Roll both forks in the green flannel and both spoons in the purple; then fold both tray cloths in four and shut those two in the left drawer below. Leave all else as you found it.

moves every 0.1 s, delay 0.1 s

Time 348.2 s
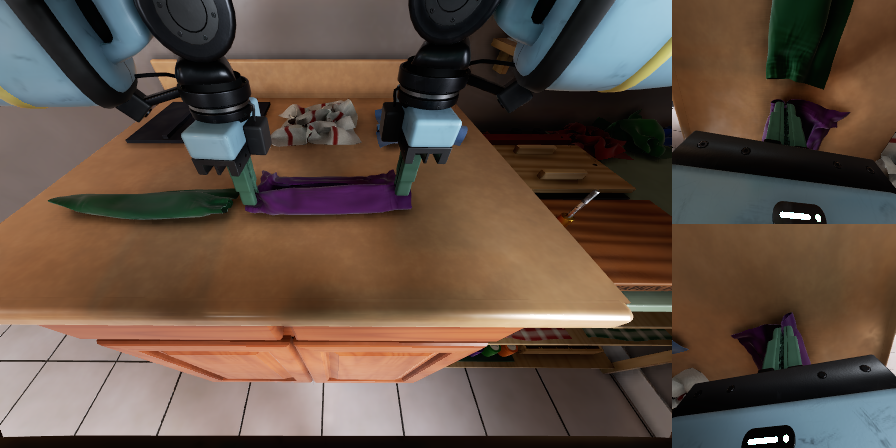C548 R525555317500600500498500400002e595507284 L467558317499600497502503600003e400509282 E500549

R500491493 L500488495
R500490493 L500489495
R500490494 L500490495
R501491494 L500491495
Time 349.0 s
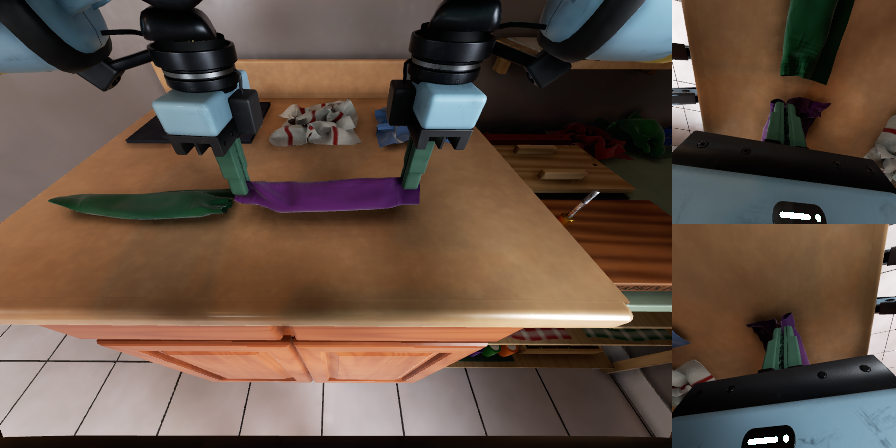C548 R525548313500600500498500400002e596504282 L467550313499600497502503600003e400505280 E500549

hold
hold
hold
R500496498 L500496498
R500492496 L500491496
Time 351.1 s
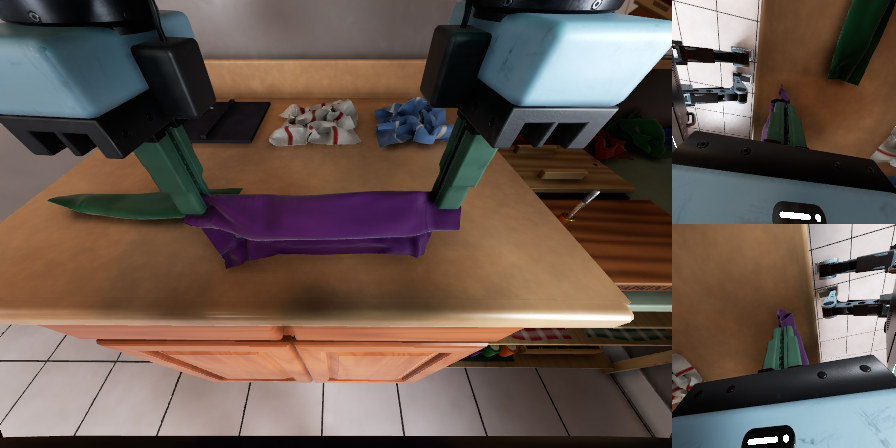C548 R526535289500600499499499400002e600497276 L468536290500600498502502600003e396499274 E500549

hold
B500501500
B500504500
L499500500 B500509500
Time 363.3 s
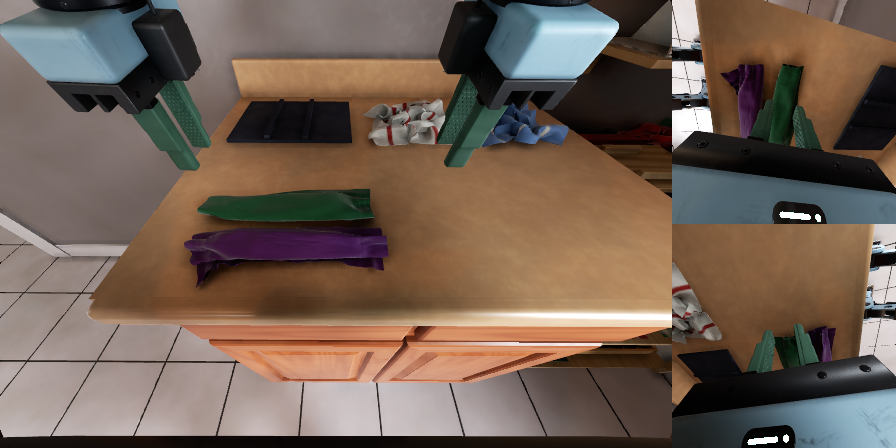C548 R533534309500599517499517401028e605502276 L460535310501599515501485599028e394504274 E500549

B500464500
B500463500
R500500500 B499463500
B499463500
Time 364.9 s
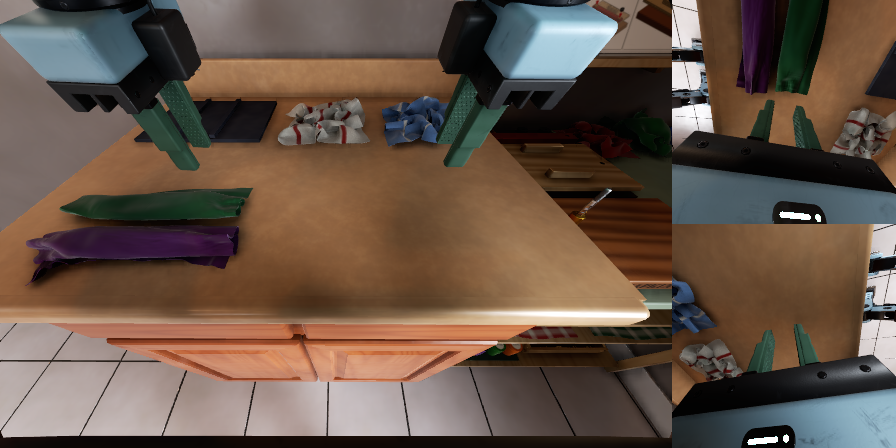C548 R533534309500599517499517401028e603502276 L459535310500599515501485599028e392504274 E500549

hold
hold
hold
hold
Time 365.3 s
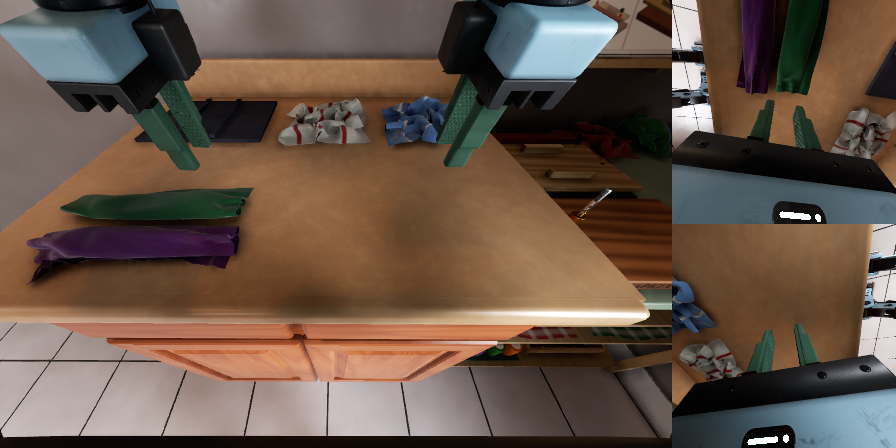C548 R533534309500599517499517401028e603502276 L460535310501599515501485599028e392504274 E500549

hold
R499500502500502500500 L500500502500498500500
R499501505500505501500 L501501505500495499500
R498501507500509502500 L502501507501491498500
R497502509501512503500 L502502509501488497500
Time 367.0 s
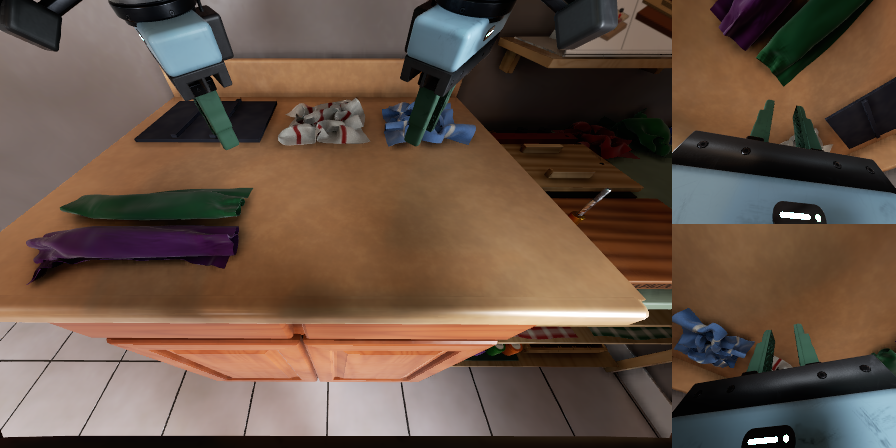C548 R528536325498598520431514429028e596501280 L462538326503598519433488574028e398504278 E500549

R496501512501515503500 L502502512501485496500
R497502511501515503500 L502502512501485496500
R497502511501516504500 L502502511501485497500
R497502512501515504500 L502501511501485497500e506497502
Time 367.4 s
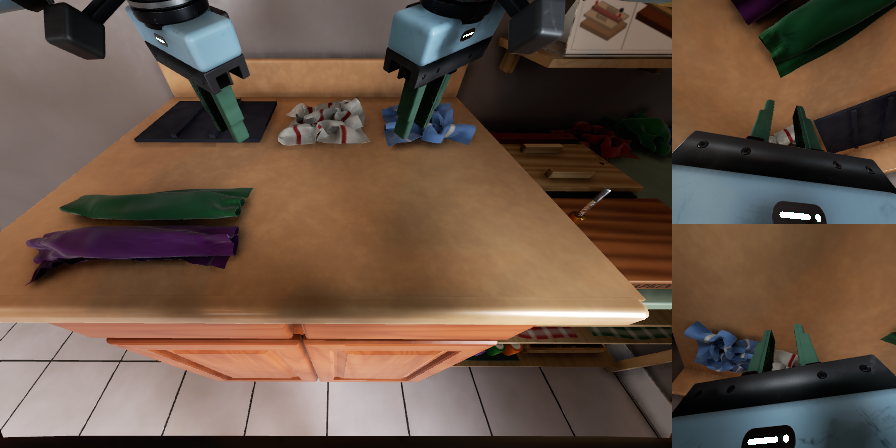C548 R527537330499598521416510447028e593501282 L463539331504598520418492556028e400504279 E500549

R497502512501515503500 L503501511501485497500e506496501
R496502512501515503500e492498502 L502501511501485497500
R496501512501515503500e492497501 L502502512501485497500
R497501512501515503500e492498502 L502502512501485496500
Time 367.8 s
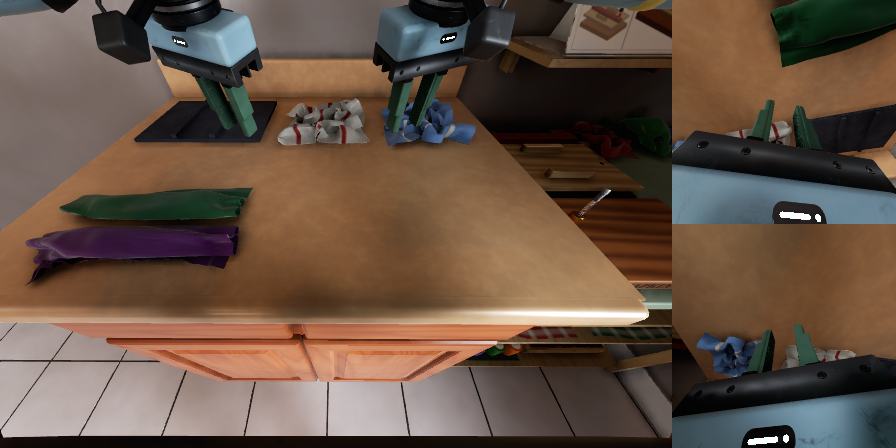C548 R525538335499597523406506467028e589501283 L464539336503597522407495536028e402503280 E500549

R497502511500515503500e491499503 L502503512500485496500
R496502512500515504500 L502502512501485497500
R496504515501515504500 L503504514501485497500
R495506518501514503500 L503505517501485497500
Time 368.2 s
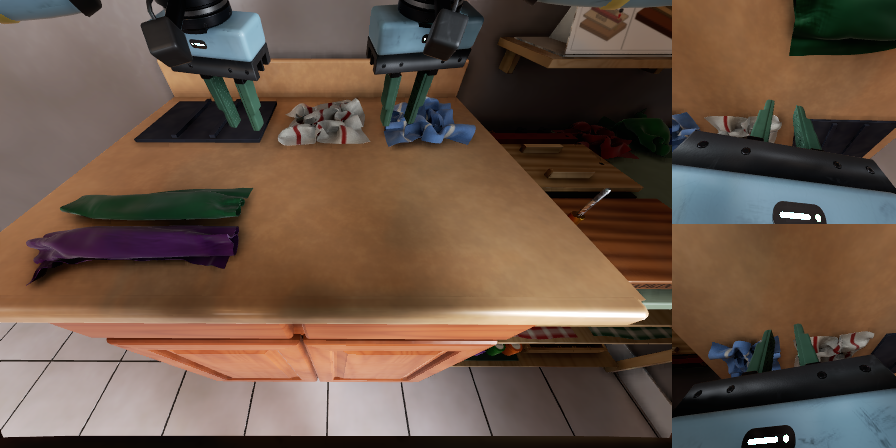C548 R523539340499597523401501490028e586501284 L465541341503597523401500514028e406503282 E500549

R494509523502510502500 L504509522502491498500
R492512527503504500500 L505512526503497499500
R491515531503501500500 L505514530503499499500
R491516533503500500500 L505515531503500500500
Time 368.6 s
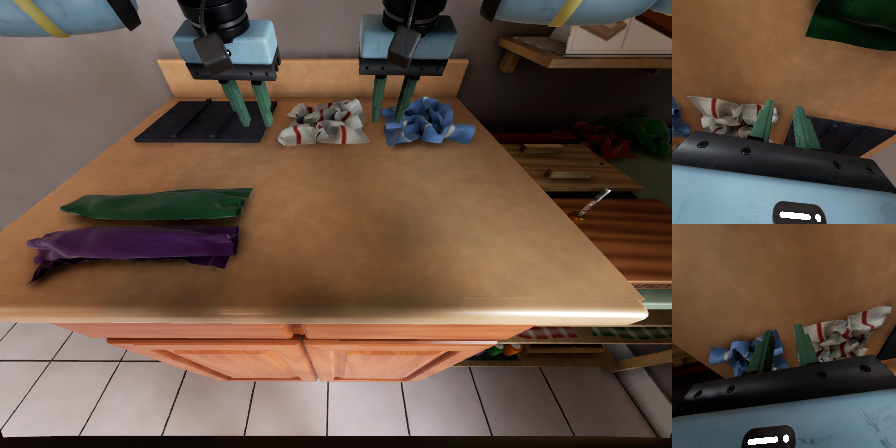C548 R520543351500597526400499502028e577505288 L466545351503597526400502502028e411507286 E500549

R491516533503499500500e476511508 L505516531503500500500e518508509
R491514531503499500500 L505514529503500500500
R493511524503500500500 L504511523
R495509517 L503509517502501500500
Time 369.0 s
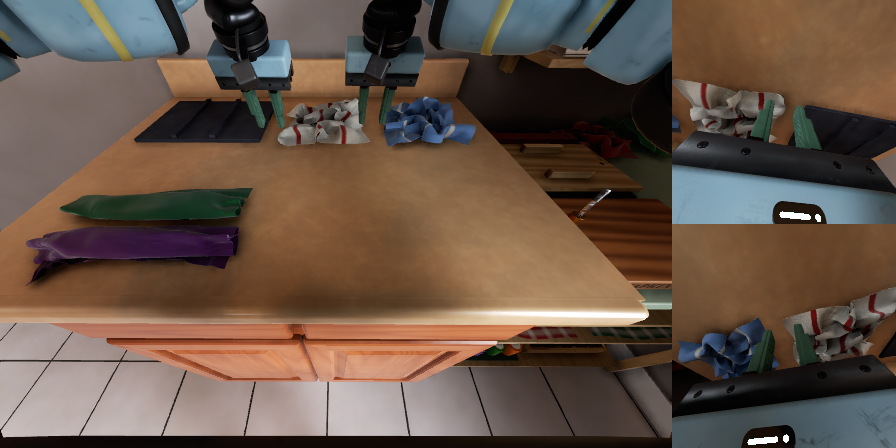C548 R517550364500596529400499501028e567510291 L468552364502596530400502502028e419511290 E500549

R498505510 L502504509
hold
hold
hold
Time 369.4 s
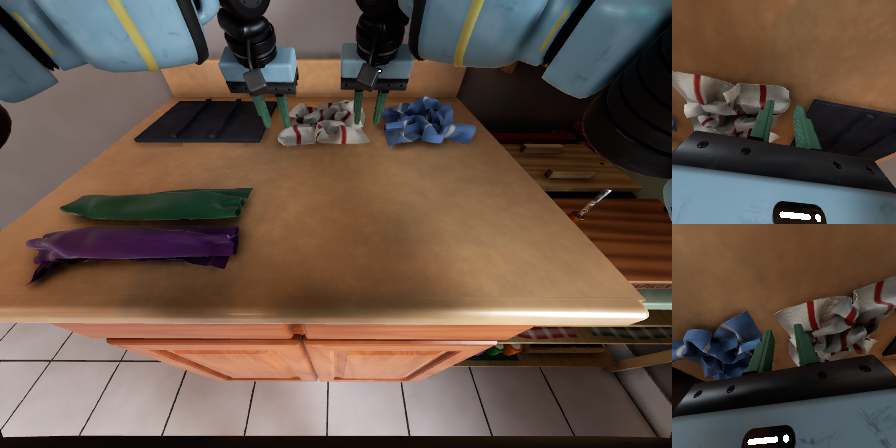C548 R516551368500595531400499502028e564512292 L469553367503595531400502503028e421512291 E500549

hold
hold
R499499500
hold
hold
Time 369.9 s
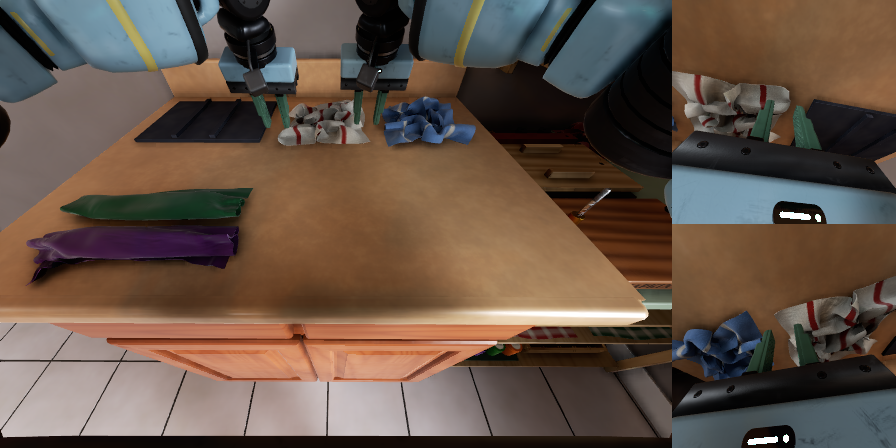C548 R516551368500595531400499502028e564511292 L469553367503595531400502503028e420512291 E500549

hold
R500504501 L499503502
R500507502 L499506504
R500511504 L499509506500499499500
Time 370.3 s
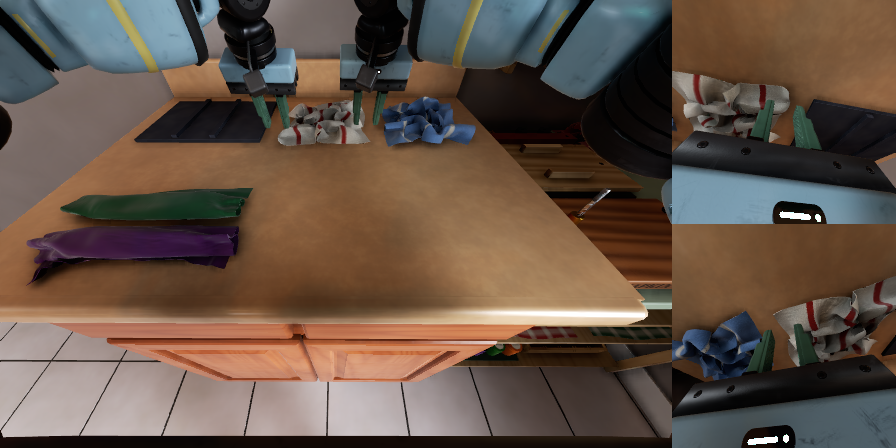C548 R516553368500595531400499501028e564512292 L468555368503595531400502503028e421512291 E500549

R500513504 L499511507
R500513504 L499511506
R501511504 L500511505
R501509504 L500510505
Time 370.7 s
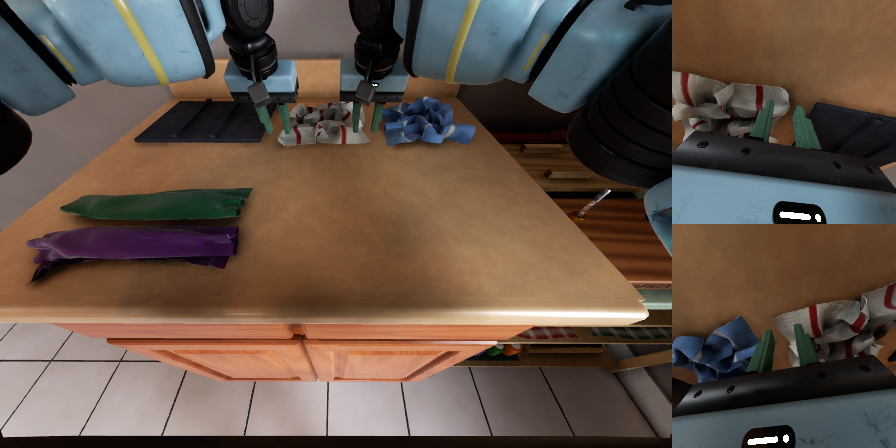C548 R516558370500595531400499501028e564515293 L468559370503595531400503502028e421515292 E500549

R500508503 L500509504
R500506502 L500507503
R500504501 L500505502
R500502501
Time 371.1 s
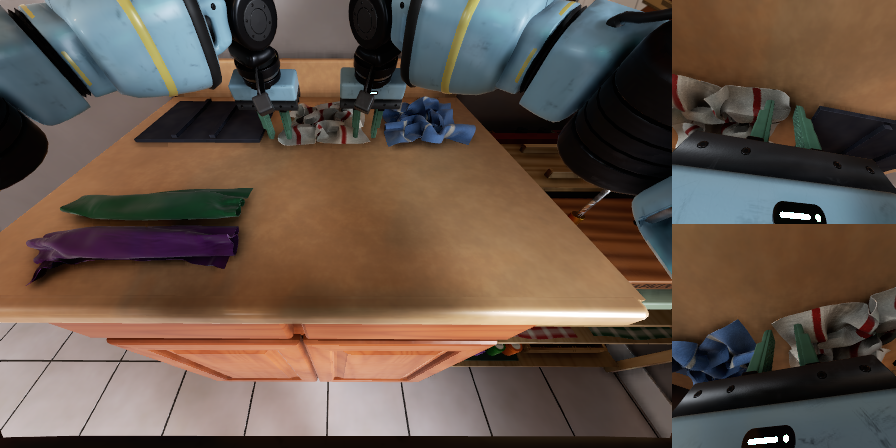C548 R516561371500595531400499502028e563517294 L468563372503595531400502502028e422517293 E500549

hold
L499500500
hold
hold
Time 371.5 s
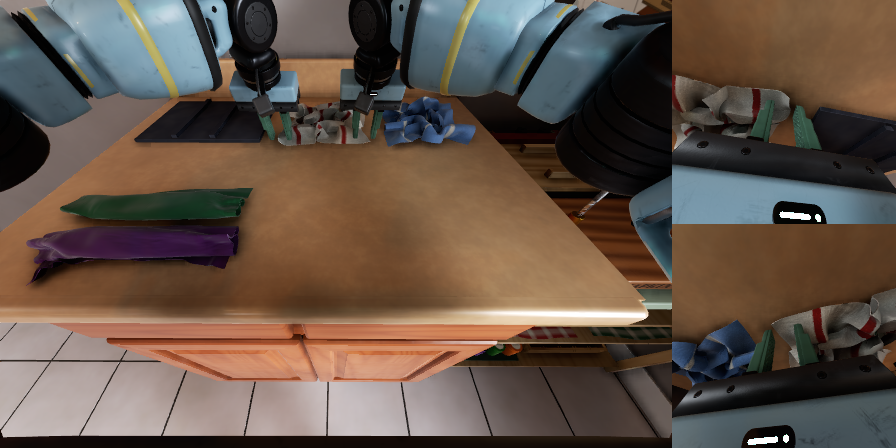C548 R516561371500595531400499501028e563517294 L468563372503595531400503502028e422517293 E500549

R500501500 L501501500
R500502500 L501503501
R500503501 L500503501
R500503501 L500503501
L500503501
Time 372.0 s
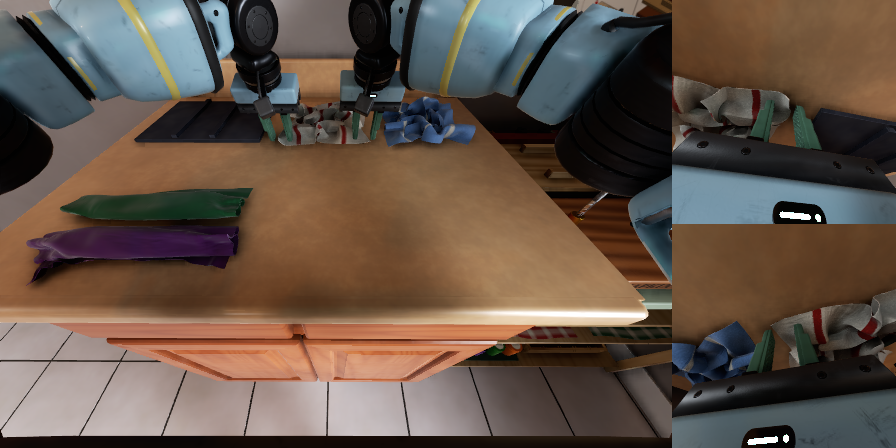C548 R516562371500595531400499502028e563518294 L468564372503595531400503502028e422518293 E500549

R500501500 L500503501
L500503501499500500500
hold
hold
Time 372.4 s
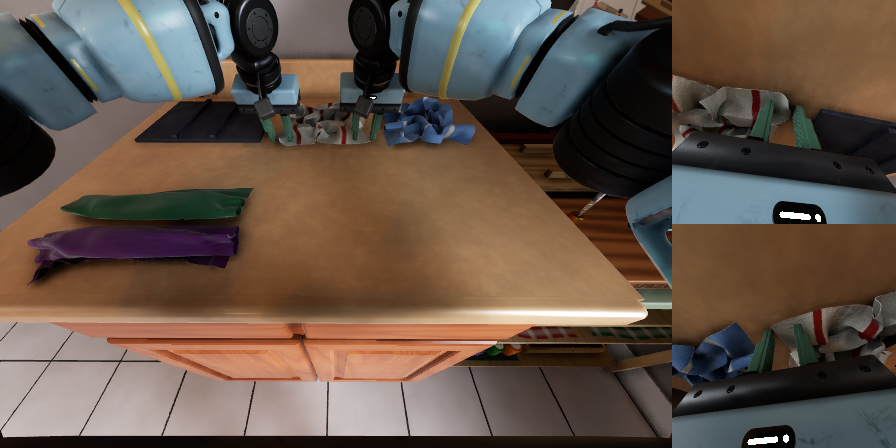C548 R516562372500595531400499502028e563518294 L468564372503595531400503502028e423518293 E500549

hold
hold
R500502501
L500504501
R500502501
hold
hold
R500503501
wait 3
R500504502
hold
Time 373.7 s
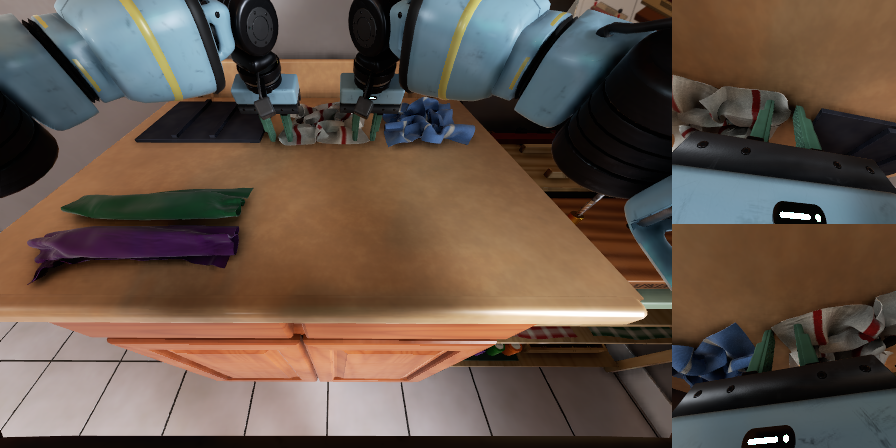C548 R516562372499595531400499501028e563518294 L468564373503595531400503502028e423518294 E500549

hold
hold
R500503501500500499496 L500504501500500500496
hold
R500504501
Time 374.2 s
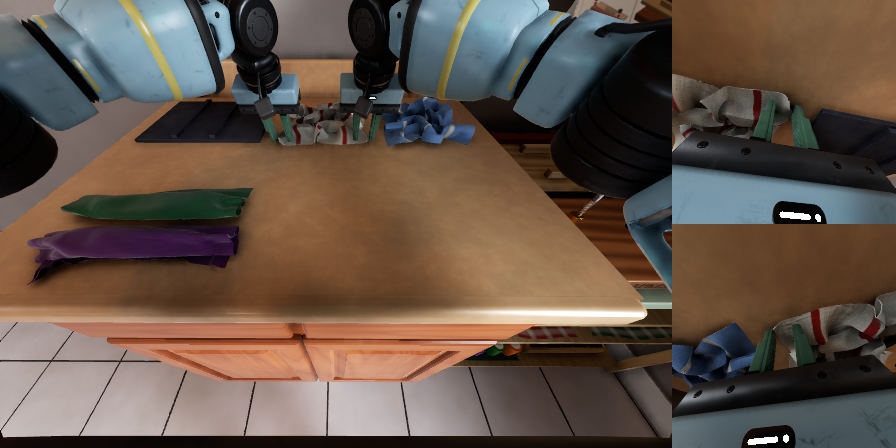C548 R515562372500595531400499501024e563518294 L468564373504595531400503502024e423518293 E500549

R501504501500500500500 L499505501
R501504501500500500495 L499505501500500501495
hold
hold
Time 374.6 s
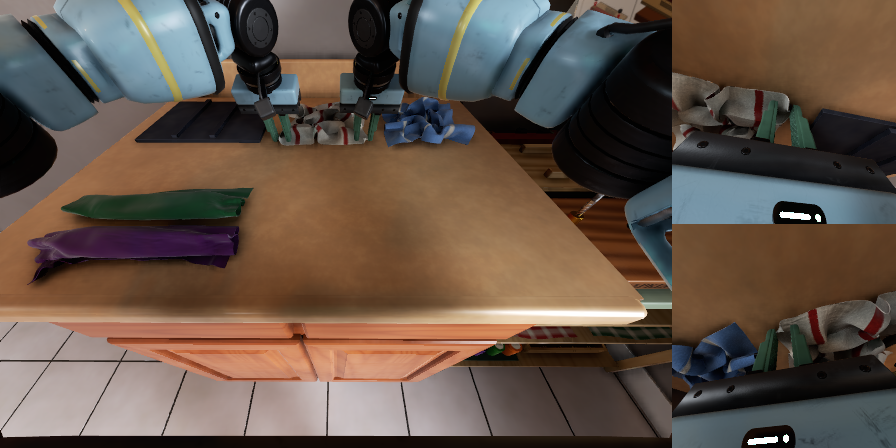C548 R515562372499595531400499501019e563518294 L468564373504595531400503502019e422518293 E500549

L499504501
R501503501500500499496 L499504501499500500496
hold
R501504501499500500496 L499505500499500501496
hold
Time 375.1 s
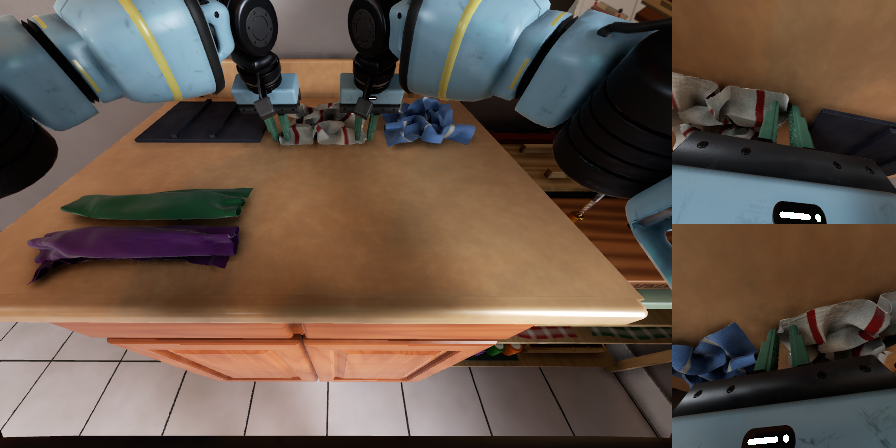C548 R516562372500595532400499501012e563518294 L468564373504595531400504502012e423519294 E500549

R500504501500500500497 L499505501500500501497
R500504501500500499500
R500504501500500499497 L499505501499500500497
hold
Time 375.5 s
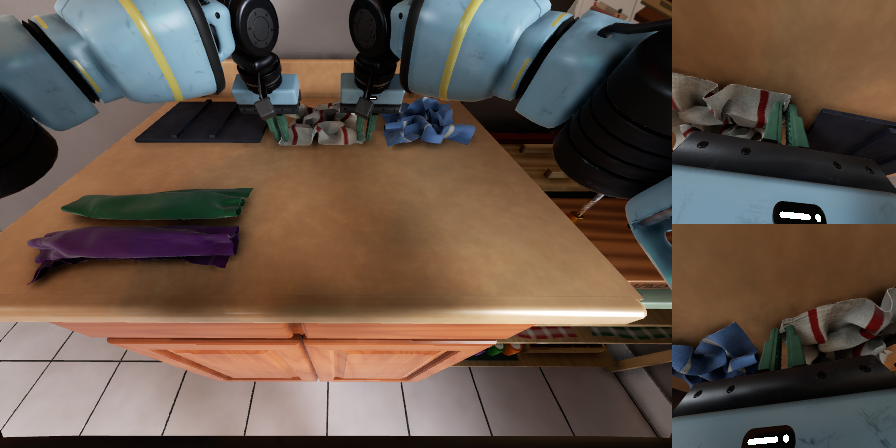C548 R516562372499595532400499501003e563518294 L468564373503595531400503502003e423519294 E500549

R500504501499500500505 L499504500500500501505
L499505500500500501500
R500504500500500500495 L500505501499500500495
L500505501499500500500
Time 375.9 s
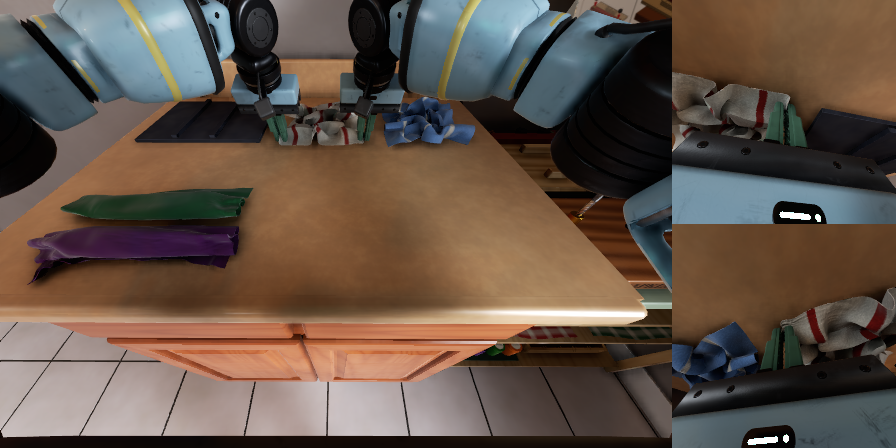C548 R516562372499595531400499501005e563518294 L468564373503595531400503502003e423519294 E500549

hold
R500504501
hold
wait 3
R501499498 L499499499500500500500
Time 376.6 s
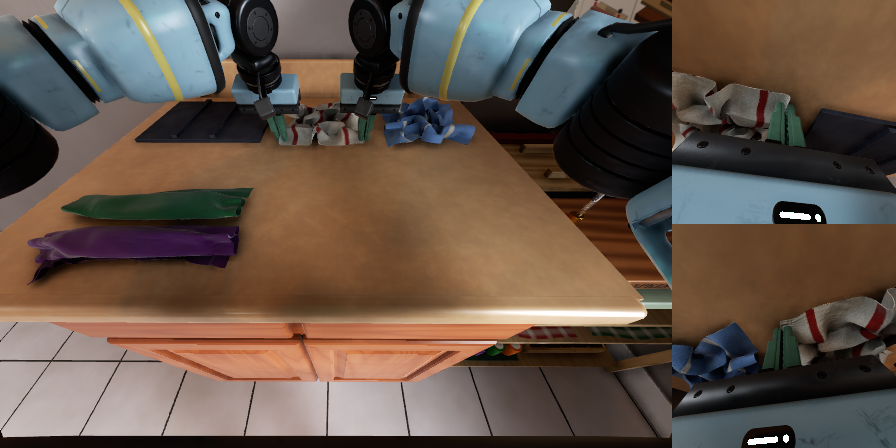C548 R516562372499595532400499501002e564518294 L468564373503595531400503502002e423519294 E500549

R502493494500500501500 L498493497501500499500
R503484490501500502500 L497485494502500498500
R504477487501500503500 L498478491502501497500
R505474486502500504500 L498475490503500496500
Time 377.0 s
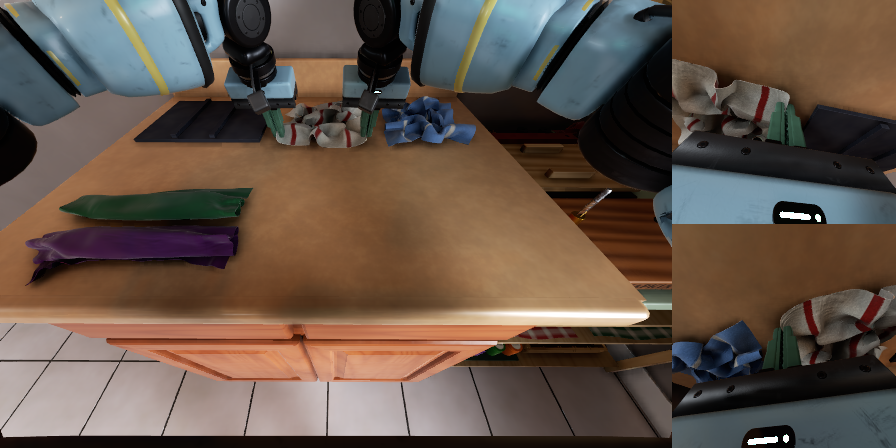C548 R517556368497594533400496501002e570515293 L467558370506594533400506503002e418516292 E500549

R506474486504501504500 L498474489504500496500
R507473486504501504500 L498473488504500497500
R507472485504500503500e522483489 L499473486504500497500e485486490
R507472486505500503500 L499473486505499497500e485485489
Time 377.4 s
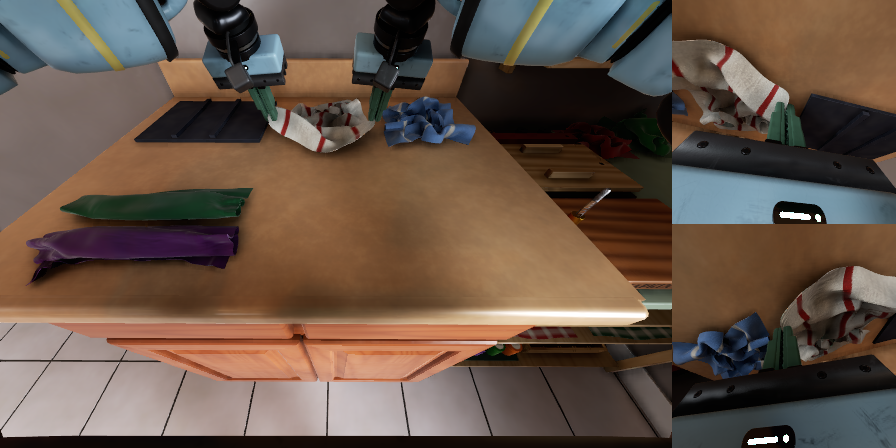C548 R520544362492592539400491501002e580508289 L467546365511591539401511503002e411511288 E500549

R508472486505501503500 L499473486505499497500e486487489
R508472486505501503500 L500473486505500497500
R508472486505500503500 L501472486504500497500
R508471486505500503500 L502472486504499497500
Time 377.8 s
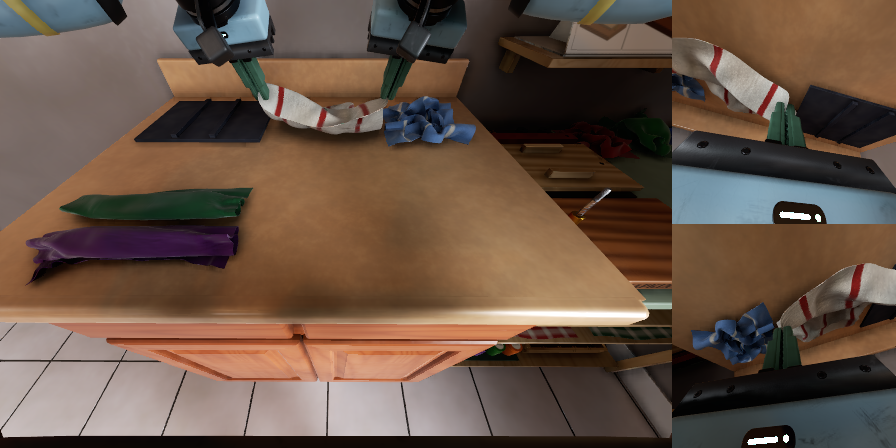C548 R523532356488588546401486501002e589503284 L467534359515588546401515503002e405506283 E500549

R509472486504501502500e515498493 L503473486505499497500
R509472486505501502500e513504497 L504472486505499497500e494496495
R509473487505501502500e513503496 L504472486505499498500e496498497
R509472487505501502500e511498494 L505473487505499498500e498499498
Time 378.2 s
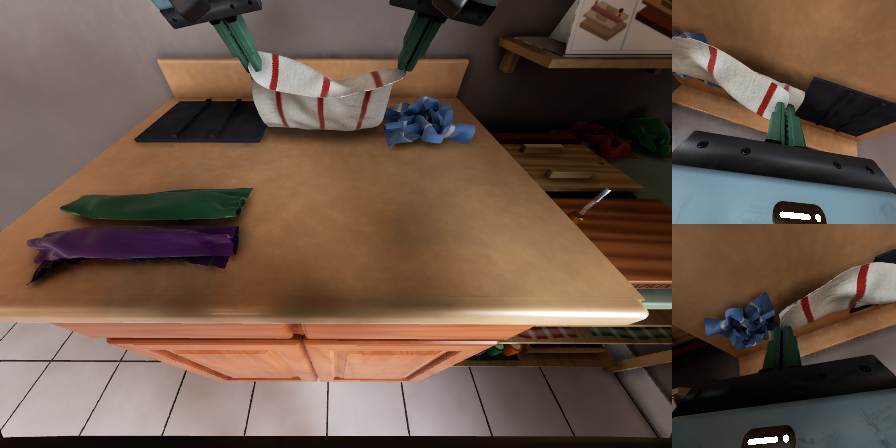C548 R527520350486584553401483501002e595502281 L468522353517583552402519503002e403503281 E500549

R508472486505501502500e510499495 L505471486505499498500e499498498
R508472486505501502500e509498494 L505472486505500498500e501500500
R508471487505501502500 L506472487505500498500e502497499
R508470487505501502500 L505472487505499498500
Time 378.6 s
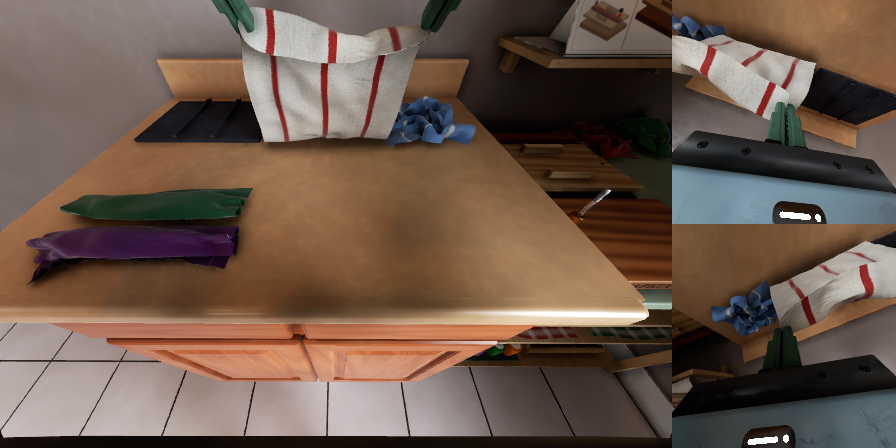C548 R531507343485579560402480501002e599500278 L470509347519579559402521503002e403502280 E500549

R507470488504501502500e503496496 L505470487505499498500
R506470488504501502500e501497498 L505470488505499498500
R505471490504501502500 L505470490504499498500e508494500
R505469490504501502500 L505469490504499498500e510494501
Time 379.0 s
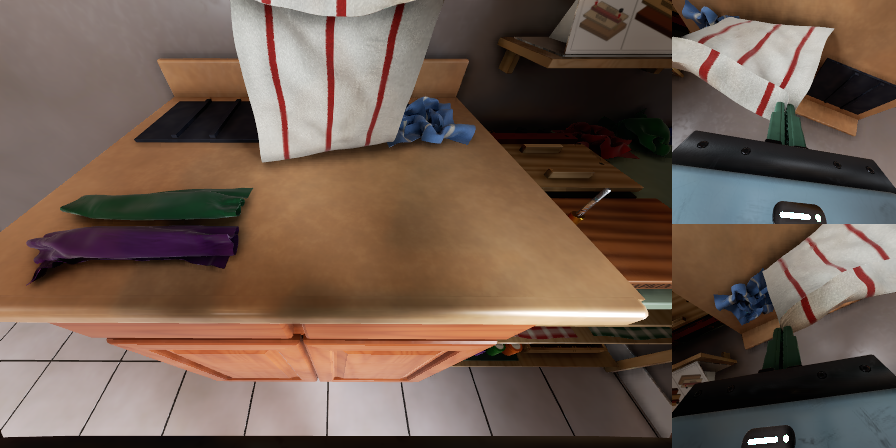C548 R534494338483574565403477501002e600498276 L472495342521574565403524503002e405497278 E500549

R505470490504501502500 L505471490504499498500
R505471490504501502500 L504471490504499498500
R505474492504501501500 L504474491504499498500
R503479494503501501500 L503479494
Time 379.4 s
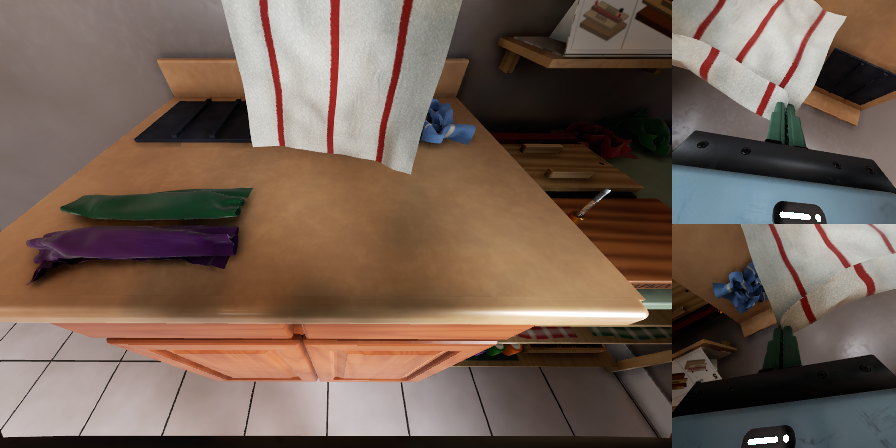C548 R536481334483570569403475501002e599493273 L474483338522569569404527503002e408493277 E500549

R502485495 L502485495502500499500
R501492498501500501500 L501493497
hold
hold
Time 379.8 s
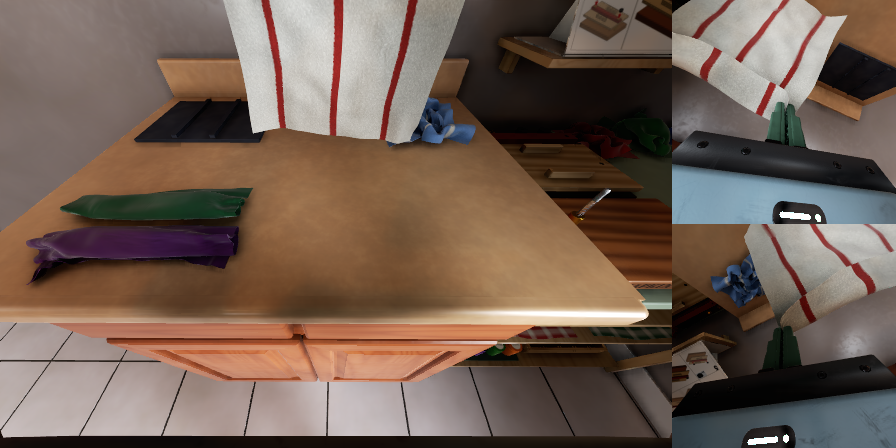C548 R536477333482569570404474501002e599492272 L475479336522568570404528504002e409491276 E500549

hold
hold
hold
hold
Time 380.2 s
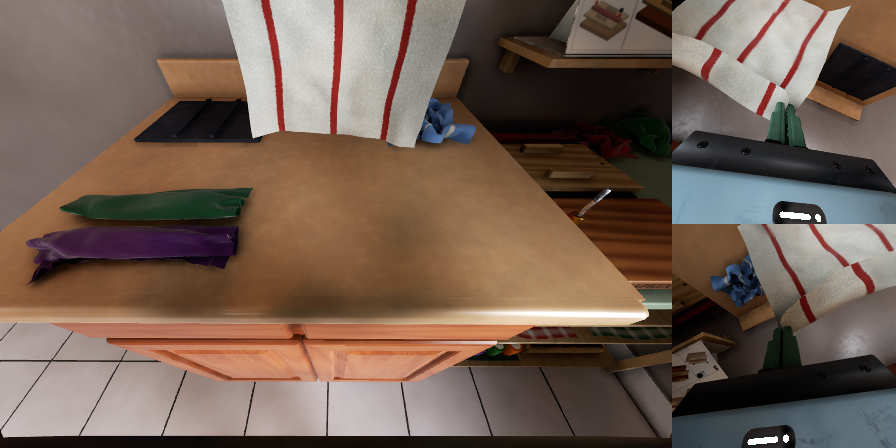C548 R536477333482569570404474501002e599492272 L475479336522568570404528504002e409491276 E500549

hold
hold
hold
hold
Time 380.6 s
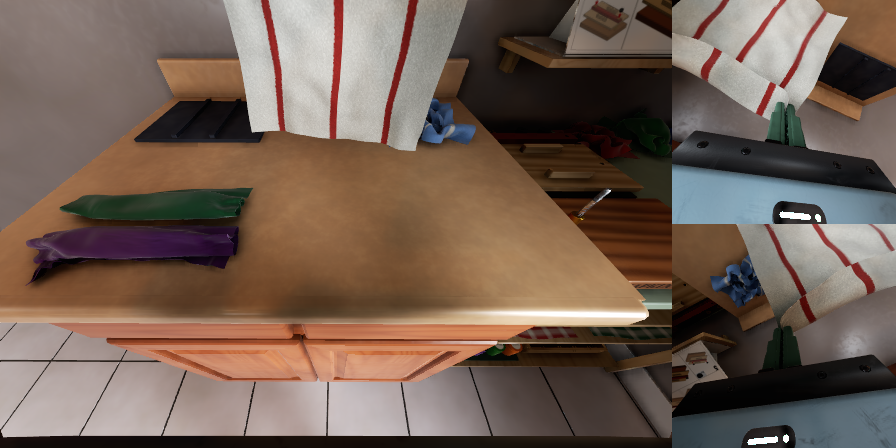C548 R536477333482569570404474501002e599492272 L475479336522568570404528504002e409491276 E500549

hold
hold
hold
hold
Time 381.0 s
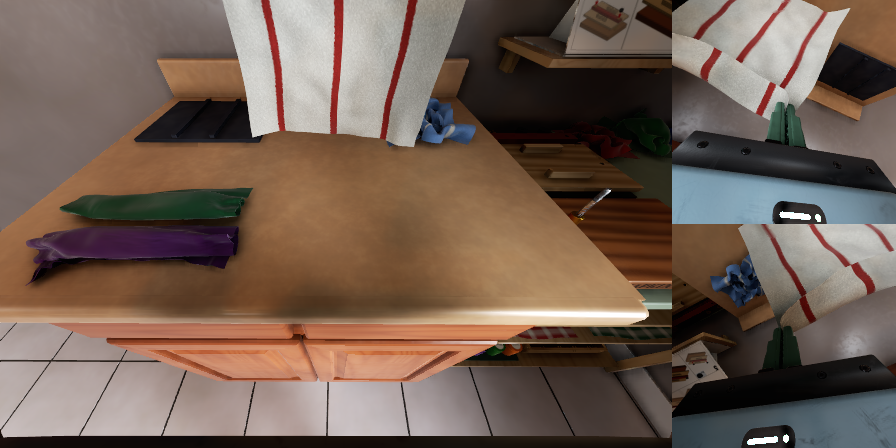C548 R536477333482569570404474501002e599492272 L475479336522568570404528504002e409491276 E500549

hold
hold
hold
hold
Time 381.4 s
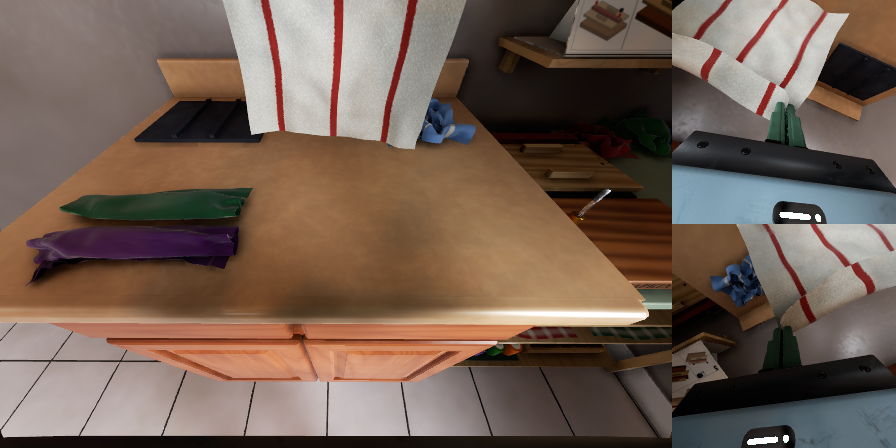C548 R536477333482569570404474501002e599492272 L475479336522568570404528504002e409491276 E500549

hold
hold
hold
hold
hold
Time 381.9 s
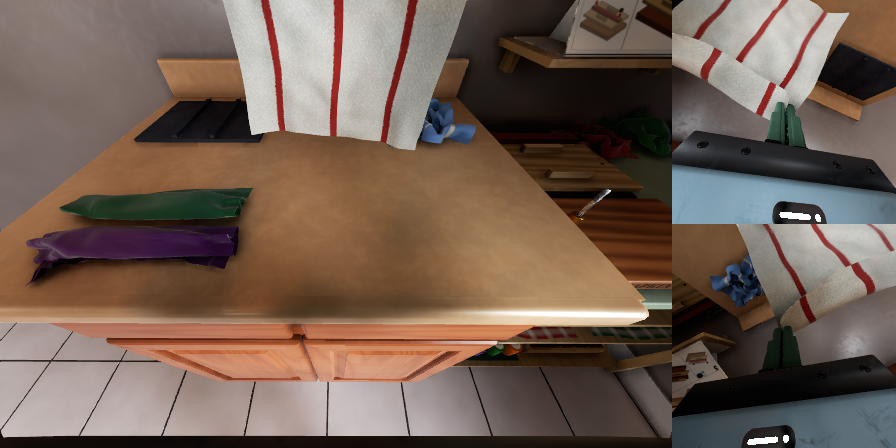C548 R536477333482569570404474501002e599492272 L475479336522568570404528504002e409491276 E500549

hold
hold
hold
hold
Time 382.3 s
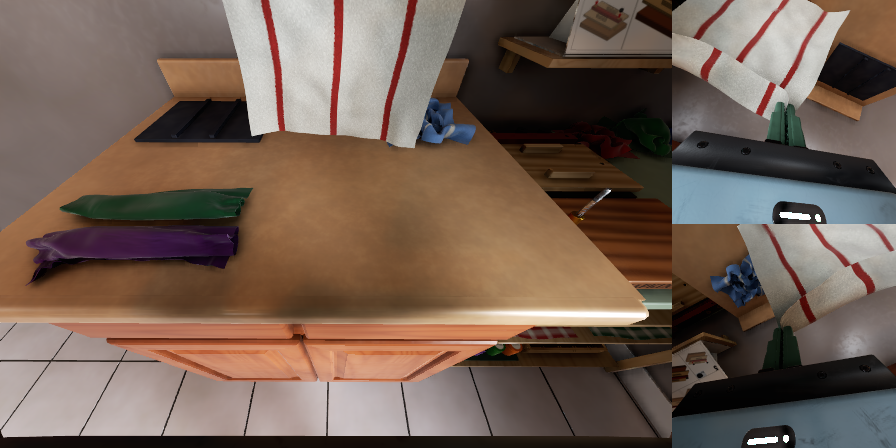C548 R536477333482569570404474501002e599492272 L475479336522568570404528504002e409491276 E500549

B499500500
B492499500
L500499500 B479497500
B464496500
B452494500
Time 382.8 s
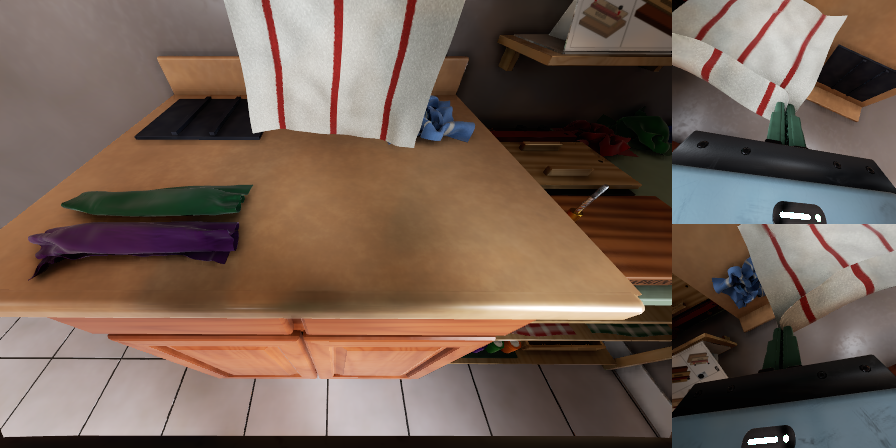C548 R536478333482569570404474501002e599491268 L475480337522568570404528504002e410491272 E500549

B444493501
B441493501
B443493500
R500500500 B450494500
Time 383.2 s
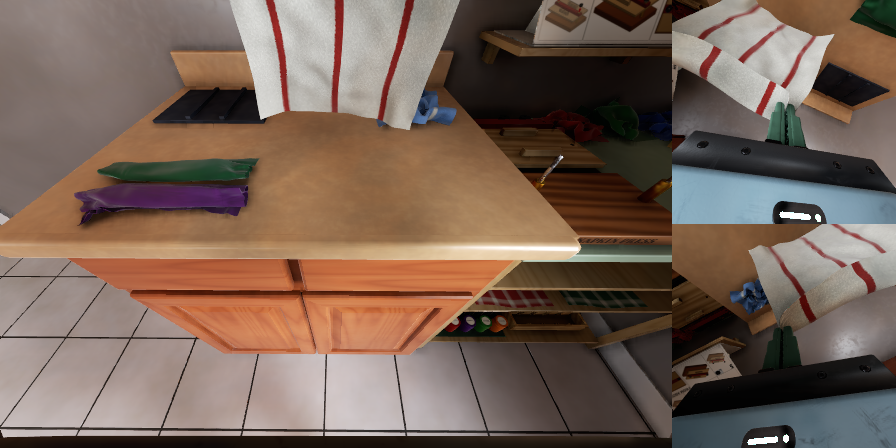C548 R536477333482569571404474501002e599492269 L475479336522568570404528504002e410491273 E500549

B460495501
B473496501
B487498500
hold
